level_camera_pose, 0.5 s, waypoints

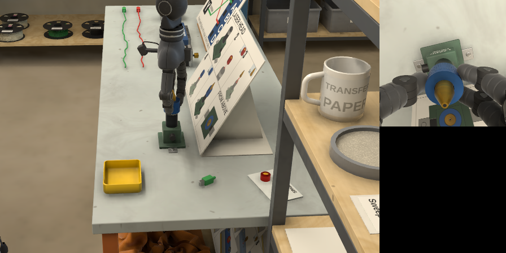R -33 730 1479, 0 100 0, 20 0 98, 33, tips 0 -28 176, 15 26 178, -15 27 178. Camera 849, 1 48 88, 100 -2 0
R492683620500600500520500598033t500500500i500500500m500500500

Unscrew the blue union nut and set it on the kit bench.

R492682620500600500432500573018t500513496i500488497m500488497
